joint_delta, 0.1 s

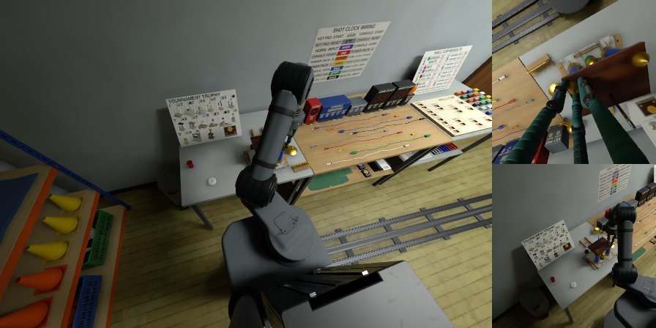R joints -20 62 36 96 -15 56 -71, 503 -211 954, 0 0 -100, -25 97 0, 25. Torso joints 792. Base. Head -17 56. Camera 8 148 1614, 53 -16 -83, -29 -96 0

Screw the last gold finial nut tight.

R497503501497499502532491 B500500500
